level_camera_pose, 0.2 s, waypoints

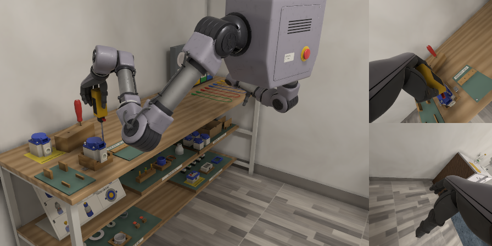R 382 583 1664, -1 100 5, 98 0 19, 96, tips 15 -12 123, 26 105 124, 5 106 125, -16 106 122, -40 102 103. L -321 416 1178, 3 100 3, 69 0 -73, 35, tips 15 -22 124, 23 -72 125, 5 -72 125, -13 -66 121, -32 -66 109. Base. Camera 1455, 0 39 92, 100 -1 0
R596646666499600505598500519096t500500500i500500500m500500500r500500500l500500500 L420604544503600503569500427035t500500500i500500500m500500500r500500500l500500500 B500500500

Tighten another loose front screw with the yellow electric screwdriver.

R595646666 L420605544503600503569500427020t508447472i498530488m500518494r499505498
